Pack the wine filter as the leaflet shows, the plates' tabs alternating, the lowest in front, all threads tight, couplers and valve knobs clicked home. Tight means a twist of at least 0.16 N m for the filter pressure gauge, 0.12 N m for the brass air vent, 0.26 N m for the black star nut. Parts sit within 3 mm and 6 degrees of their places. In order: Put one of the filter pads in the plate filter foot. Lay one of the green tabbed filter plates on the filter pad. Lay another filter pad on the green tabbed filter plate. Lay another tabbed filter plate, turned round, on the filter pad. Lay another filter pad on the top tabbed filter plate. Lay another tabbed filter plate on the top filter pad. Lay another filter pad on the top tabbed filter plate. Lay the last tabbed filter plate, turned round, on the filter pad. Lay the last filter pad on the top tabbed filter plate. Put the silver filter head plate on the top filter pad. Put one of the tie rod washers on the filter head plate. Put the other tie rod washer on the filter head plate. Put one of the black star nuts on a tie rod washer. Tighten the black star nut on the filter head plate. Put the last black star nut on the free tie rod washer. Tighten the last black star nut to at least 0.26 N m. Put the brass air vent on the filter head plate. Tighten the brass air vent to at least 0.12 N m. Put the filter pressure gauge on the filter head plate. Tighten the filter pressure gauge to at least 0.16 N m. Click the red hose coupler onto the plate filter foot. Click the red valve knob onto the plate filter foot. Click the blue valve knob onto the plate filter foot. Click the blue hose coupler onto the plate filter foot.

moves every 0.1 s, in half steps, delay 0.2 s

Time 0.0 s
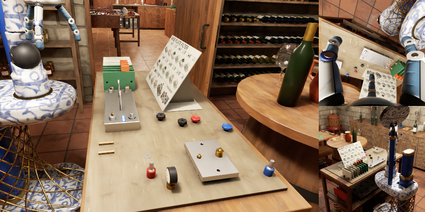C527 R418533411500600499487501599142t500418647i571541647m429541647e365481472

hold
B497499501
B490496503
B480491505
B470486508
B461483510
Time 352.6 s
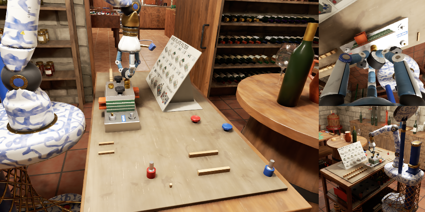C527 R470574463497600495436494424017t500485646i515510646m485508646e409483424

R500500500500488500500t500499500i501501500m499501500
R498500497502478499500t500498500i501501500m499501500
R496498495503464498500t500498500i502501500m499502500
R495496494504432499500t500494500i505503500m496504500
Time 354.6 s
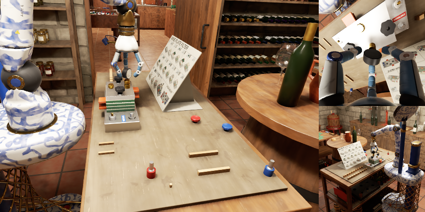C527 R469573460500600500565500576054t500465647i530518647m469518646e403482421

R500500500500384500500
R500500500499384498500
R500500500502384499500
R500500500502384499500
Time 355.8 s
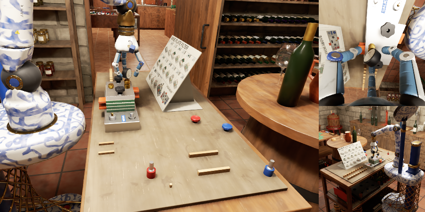C527 R469573460500600500402500518054t500465647i530518647m469518646e403482420

R500500500500502500500t500505500i496497500m504498500
R500500500500504500500t500505500
R500500500500504500500t500505500i496498500m504498500
R500500500500504500500t500505500i496498500m504498500
R500498500500506500500t500505500i496498500m504498500
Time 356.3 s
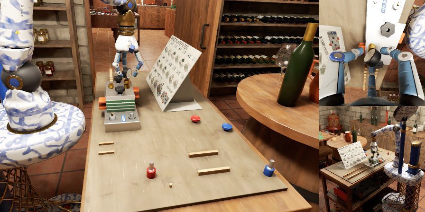C527 R469573460500600500402500519046t500470647i527515647m472516646e403482421

R500498500500506500500t500505500i496498500m504498500
R500500500500508500500t500505500i500501500m504498500
R500500500500514500500t500505500i500501499m504497500
R500500500500528500500t500505500m499500500
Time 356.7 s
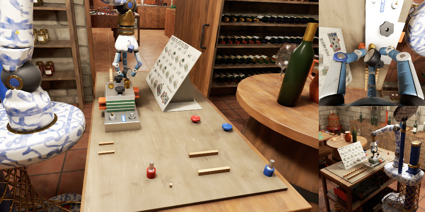C527 R469573460500600500403500523037t500476647i525514647m477514646e403482421

R500500500500546500500t500505500
R500500500498574501500t500505500
R500500500498598501500t500505500i500501500m499499500
R503500500498610501500t500505500
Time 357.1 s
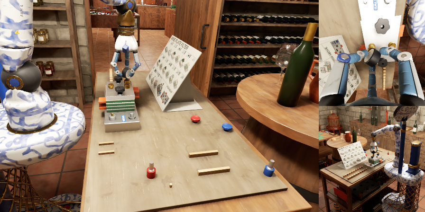C527 R468573460500600501412500547034t500482647i526515646m477515647e403482421

R502500499500614500500t500501500i499499500m501498500
R500500500500614500500t500508495i487492495m512491495
R501500502498614501500t500516490i476486488m522485488
R503500500498614501500t500522486i469483483m528482482
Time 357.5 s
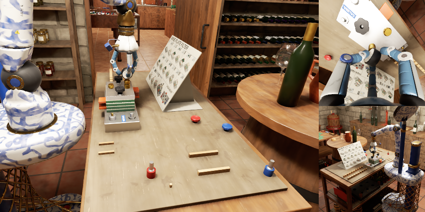C527 R468573460500600501472500596033t500485647i527515647m477516647e403482421

R504498499500614500500t500522487i472484484m522484486
R503498498500614500500m515484489
R505498496500614500500t500522487m512483491
R505498496500614500500
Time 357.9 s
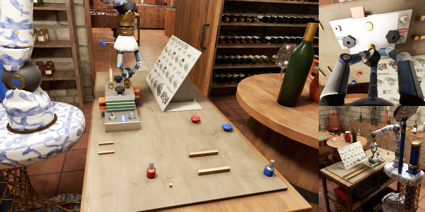C527 R468573461500600500551500586023t500486646i523513645m488514643e403482421

R505498496499614498500
R504498495498614501500
R504498495498614501500t501522487i475483484m512482490
R502498493500614500500
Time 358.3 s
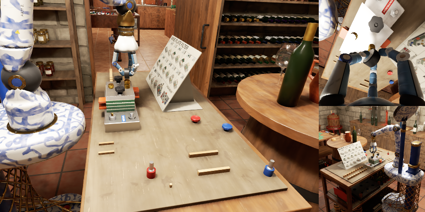C527 R468573461500600500598500522023t500486646i522514645m487513643e403482421

R501498494499614498500
R501498494497614500500t501522487i476482485m512482491
R501498494498614501500
R498498494500614500500
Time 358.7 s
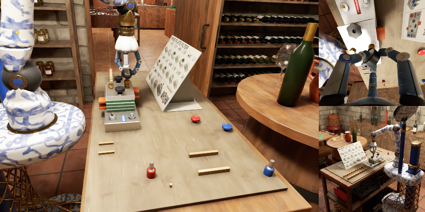C527 R469573461500600500583500444023t500485646i522513645m486512643e403482422

R496498495499614498500
R498498497497612500500t501523487i478482486m511483491
R496498498498612501500t501523486
R497498500500614500500
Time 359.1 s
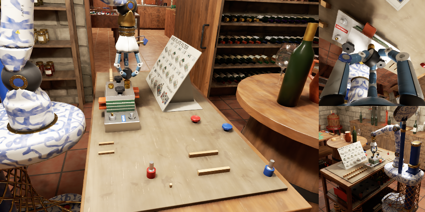C527 R469573460500600500515500401023t500484646i522513645m486511644e403482422

R497498500499606498500
R498498501497568500500t501524486m511483491
R498498501498528501500
Rt501524486i479482486m510482492
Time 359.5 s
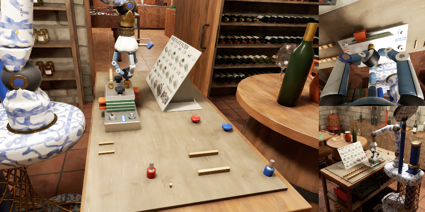C527 R469573460500600500442501418023t500485646i521512645m485511644e403482422

Rt501524486
R498498501500498500500t501518490i483487490m510490494
R498498501500496500500t500506497i494496497m503495498
R498498501500494500500t500499500i500501500m500501500
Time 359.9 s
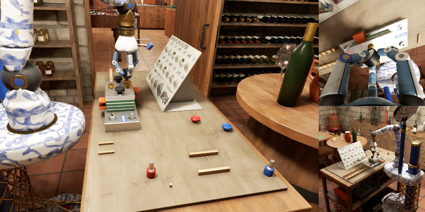C527 R469573460500600500438500422023t500485646i521510645m485511644e403482422

R498498501500492500500t500499500i501501500m499500500
R500500503500488500500t500499500i501501500m499501500
R498500501500478500500t500498500i502501500m498501500
R498500501500462500500t500493500i505503500m494502500
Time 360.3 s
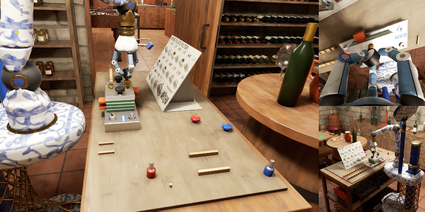C527 R469573460500600500441500419027t500482646i523513645m484512645e403482422

R500500500500432500500t500482499i512507500m487505501
R500500500502402499500t500483500i510507501
R500500500502388499500t500490500i506504501m492503501
R500498500502384499500i500501501m496501501
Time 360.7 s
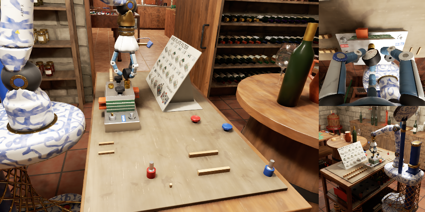C527 R469573460500600500475500403046t500471646i531517646m476515645e403482422

R500498500500384500500i498499500
R500500500500384500500i496498500
R499500498500384500500
R502500499500382500500
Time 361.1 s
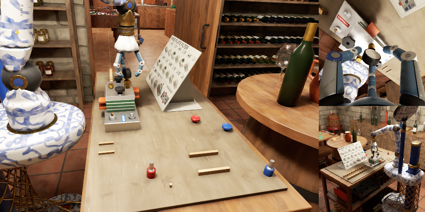C527 R469573460500600500555500416056t500465646i533519646m470517646e403482422

R500500500501382502500
R500500500501384502500
R500500500502384499500
R500500500502384499500
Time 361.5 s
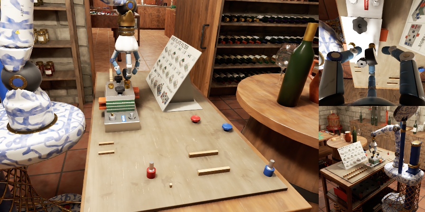C527 R469573460500600500599500485054t500465646i530518646m470517646e403482422

R500500500500384500500
R500498500500384500500
R500498500500384500500
R500500500502384499500
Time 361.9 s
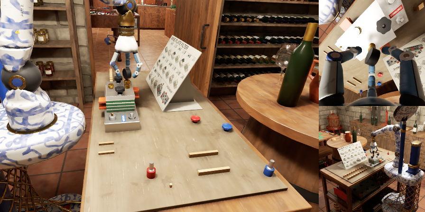C527 R469573460500600500577500564054t500465646i530518646m470517646e403482421

R500500500502384499500
R500500500500384500500
R499500498500384500500
R502500499500384500500
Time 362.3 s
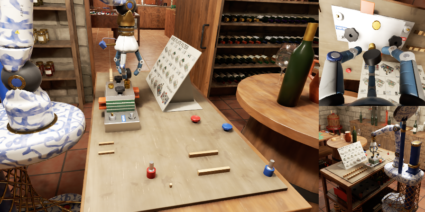C527 R469573460501600501504499600054t500465646i530518646m470517646e403482421

R500498500500384500500
R500500500500384500500
R500500500502384499500
R500500500502390499500
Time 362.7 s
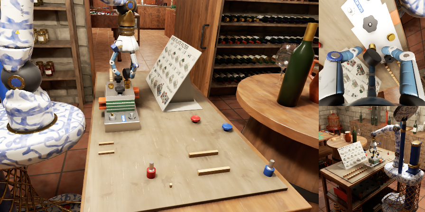C527 R469573460500600500428500570054t500465646i530518646m470517646e403482421

R500498500500430500500
R500500500500472500500
hold
hold
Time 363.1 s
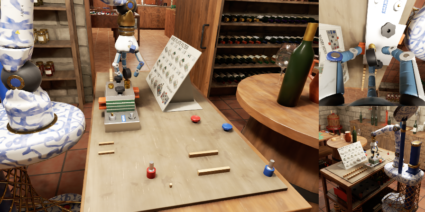C527 R469573460500600500401500514054t500465646i530518646m470517646e404482421

R500498500500504500500t500502500i498499500m502499500
R500498500500506500500t500504500i496498500m504498500
R500500500500506500500t500504500i496498500
R500500500500504500500t500504500i496498500m504498500
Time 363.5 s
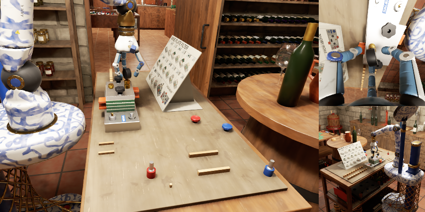C527 R469573460500600500401500515052t500466646i529517646m471517646e403482421

R500500500500504500500t500504500i496498500m504498500
R499500498500506500500t500504500i496498500m504498500
R499500498500510500500t500504500i496497500m499500500
R502500499500514500500t500504500i496497500
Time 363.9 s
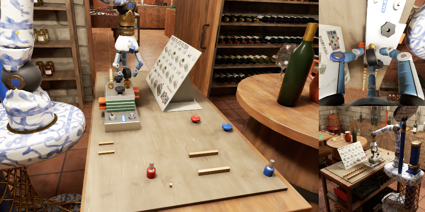C527 R469573460500600500402500518042t500471646i525515646m474515647e403482421

R502500499500528500500t500504500i496497500m499500500
R500500500500544500500t500504500i496498500
R499500498498574501500t500499500i496498500
R499500498498598501500i496498500
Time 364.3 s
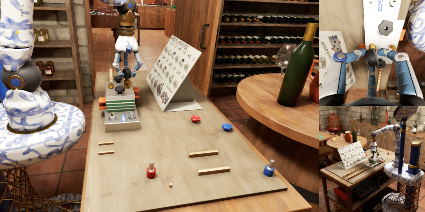C527 R469573460500600501406500534037t500475646i520512646m473516647e403482421

R500500500498612501500i496498500
R500500500500614500500i496498500
R500500500500616500500i496497500
R498498501500616500500t500505498i494497497m507496498
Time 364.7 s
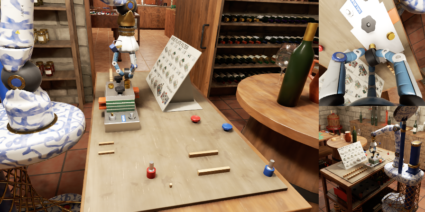C527 R469573460500600500450500587035t500473647i516509647m473515647e404482421

R500500500498614501500t500514494i483492490m518490492
R501500502498614501500t500522490i473488481m527485485
R504498502500616500500t500522489i472487480m524486485
R504498502500616500500t500522490i472487481m518490490
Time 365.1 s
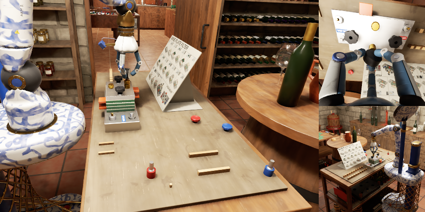C527 R468574460500600500530500596024t500476645i515506646m483510643e403482421

R506496501499614498500
R506496501499614498500
R507496500499616498500
R506498498500616500500
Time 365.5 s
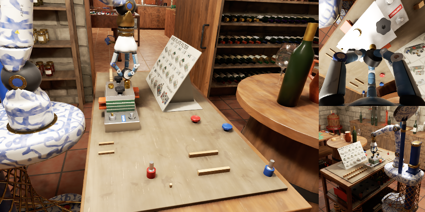C527 R468574460500600500590500543021t500476645i515505645m485508643e403482422

R506498498500616500500
R505496496499614498500
R506498495499614498500
R505498494500616500500
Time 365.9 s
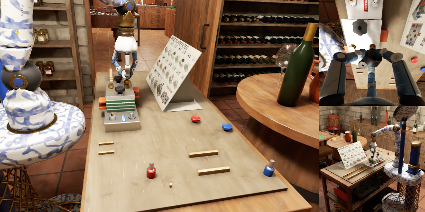C527 R468574461500600500592500462021t500476646i515505645m485508643e403482422

R504498495498616501500t500523489i473488482m519492489
R504498495498616501500
R502498493497616500500
R502498493497616500500
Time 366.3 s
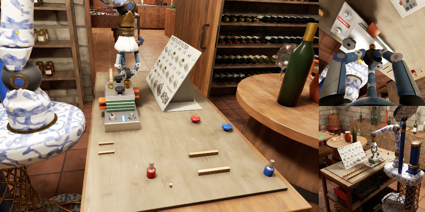C527 R468574461500600500535501406021t500476646i514505645m484508643e403482422

R500498493498614501500
R500498493500606500500
R498498494500570500500
hold
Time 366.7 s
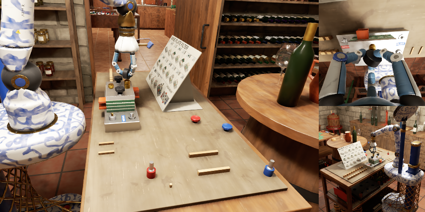C527 R469574461500600501455501411021t500476646i514505645m484508643e403482422

hold
hold
R499498498500500500500
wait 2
Ri474486482m520492488
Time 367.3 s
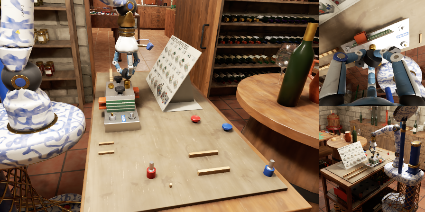C527 R469574461501600501436501423021t500477645i514505645m484508643e403482422

R499500498500500500500
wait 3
R496498495500496500500t500515493i481490489m515494492
R497498492498494501500t500504498i494497497m505498498
R497498492498492501500t500499500i500501500m499500500
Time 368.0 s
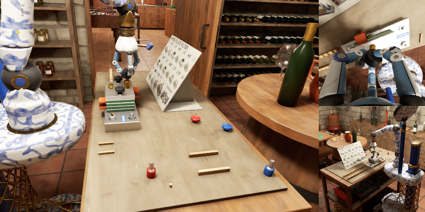C527 R469574461501600501436501423021t500478645i514505645m485509643e403482422

R498498494500488503500t500499500i501501500m499501500
R498498497501476502500i501502500m499502500
R498498497500460500500t500500499i502502500m499503500
R498500497500430500500t500495499i507506500m495505500
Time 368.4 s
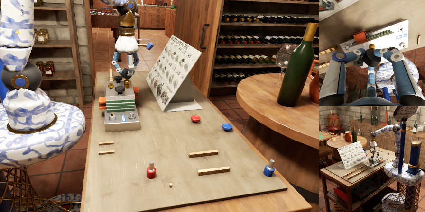C527 R469573460500600500441500419026t500473646i516505646m482508644e403482422

R499500498500400500500t500490500i514510501m488510502
R500500500502386499500t500489500i512510501m486511503
R500498500502384499500t500493501i509507501m488511503
R502498499500384500500t500500501m495504501
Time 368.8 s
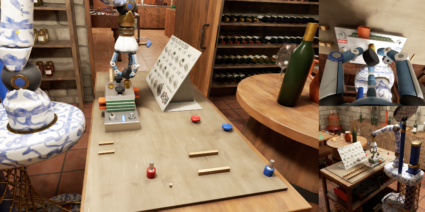C527 R469574460500600500493500400045t500466646i524512646m473514645e403482422

R502500499500384500500t500503500m502498500
R500500500501384502500
R500500500501384502500
R500500500502382499500t500501500
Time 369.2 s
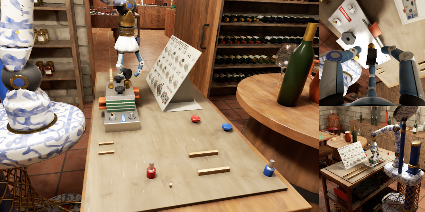C527 R469573460500600500570500428057t500464647i530517647m467520647e403482422

R500500500502382499500
R499498498500384500500
R500500500500384500500
R500500500502384499500
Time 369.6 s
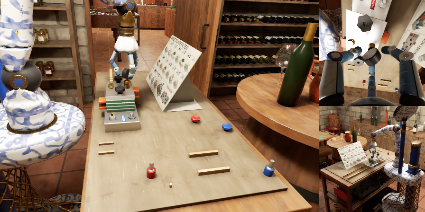C527 R469573460500600500600500505054t500465646i530517647m469518647e403482422

R500500500502384499500
R500500500500384500500
R500500500500384500500
R500500500500384500500
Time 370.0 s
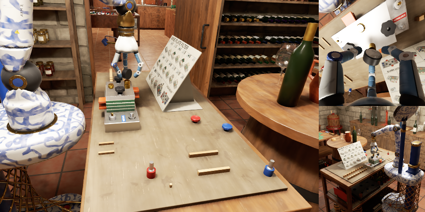C527 R469573460501600501563499577054t500465646i530517647m469518647e403482421

R500498500500384500500
R500498500500384500500
R500500500500384500500
R500500500502384499500
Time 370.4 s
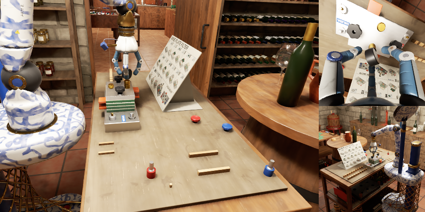C527 R469573460500600500485500599054t500465646i530517647m469518647e403482421

R500500500502384499500
R499500498502384499500
R500500500500390500500
R500498500500430500500
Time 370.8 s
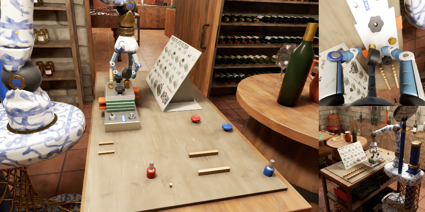C527 R469573460500600500416500555054t500465646i530517647m469518647e403482421

hold
R500500500500496500500
hold
R500500500t500502500i497499500m502499500
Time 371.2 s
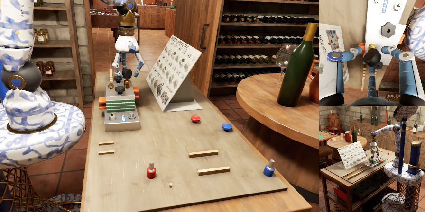C527 R469573460500600500401500516054t500465646i530517647m469518647e403482421

R499500498500502500500t500504500i495498500m504497500
R500500500500504500500t500504500
R500500500500506500500t500504500i495497500m504498500
R500498500500506500500t500504500i495497500m504498500
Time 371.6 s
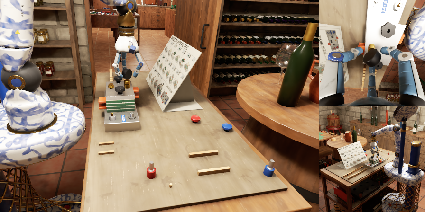C527 R469574460500600500401500516048t500468646i527516647m471516646e404482421

R500498500500504500500t500504500i495497500m504498500
R500500500500506500500t500504500i498499500m504498500
R500500500500510500500t500504500i500500499m504498500
R500500500500514500500t500504500m504498500
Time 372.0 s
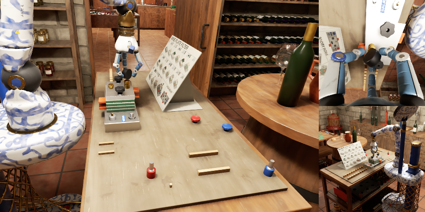C527 R469573460500600500402500520039t500473646i524514647m476514646e403482421

R500500500500526500500t500504500m504498500
R500500500500544500500t500504500i499500500m501499500
R502500499500570500500t500504500i499500500m499499500
R502500499500592500500t500504500i499500500
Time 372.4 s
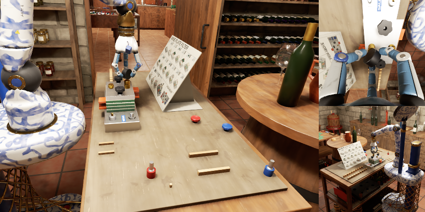C527 R468573460500600500406500535034t500477646i525514647m479513647e403482421

R500500500498604501500t500504501
R501500502498606501500t500504501
R503500500498606501500t500505500
R502500499500606500500t500506500
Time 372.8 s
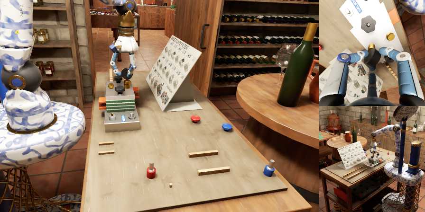C527 R468573460500600500447500585032t500482647i525514647m479514647e403482421

R502500499500606500500t500505497i492496497m506495497
R500500500498606501500t500513492i480490491m518488491
R503500500498606501500t500521486i470484483m527482483
R502500499500606500500t500523486i469483482m527482482
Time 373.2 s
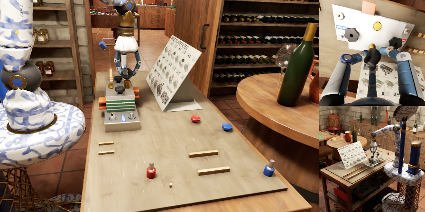C527 R468574460500600501521499598029t500485647i525514647m480514646e403482421

R503498498500606500500m521483486
R503498498500606500500i471484483m518482487
R503498498498606501500m517482487
R502498496498606501500
